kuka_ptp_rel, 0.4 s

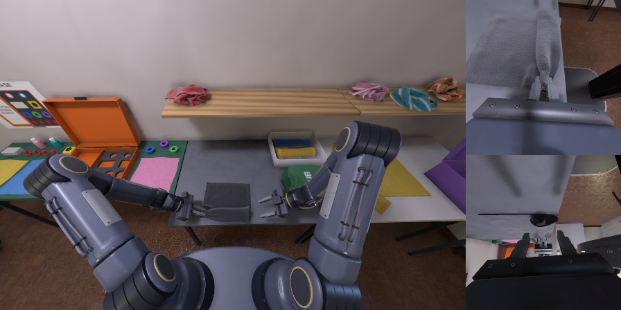R joints 3 46 -25 122 63 53 6, 346 -135 78, 0 77 -64, -100 -4 -5, 56. L joints 39 53 13 116 30 30 -149, 350 148 23, -1 -75 -66, -100 1 0, 11. Torso joints 522. Base. Head 0 48. Camera 51 0 774, 67 0 -74, 0 -100 0

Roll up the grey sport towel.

R: PTP_REL {A1 5.70, A2 -1.53, A3 8.10, A4 0.58, A5 -3.15, A6 -5.41, A7 -40.34}
R: GRIP(59.2)
L: GRIP(5.6)
